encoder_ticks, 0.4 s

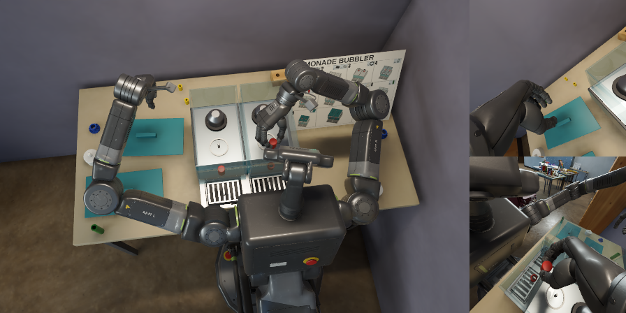R joints 118 19 -58 98 137 -90 1, 314 13 319, -40 -11 -91, -24 97 -1, 16, tips 15 31 124, 24 61 125, 7 64 125, -10 43 56, -22 42 51. L joints 152 66 -99 94 97 -93 26, 511 378 311, -9 0 -100, -100 4 9, 28, tips 15 -25 125, 21 -68 125, 4 -68 125, -12 -68 122, -28 -71 109. Torso joints 111. Base. Camera -116 192 1343, 36 -5 -93, -12 -99 1
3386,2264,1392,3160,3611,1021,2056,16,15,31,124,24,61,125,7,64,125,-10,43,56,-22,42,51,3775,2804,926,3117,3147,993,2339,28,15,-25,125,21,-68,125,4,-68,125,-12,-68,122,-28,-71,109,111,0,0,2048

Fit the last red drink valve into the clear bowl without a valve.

3361,2239,1394,3164,3614,1002,2008,1,16,52,117,23,55,123,6,51,119,-10,43,57,-21,42,52,3776,2804,926,3117,3147,992,2339,28,15,-26,125,21,-68,125,4,-68,125,-12,-68,122,-28,-70,109,111,0,0,2048
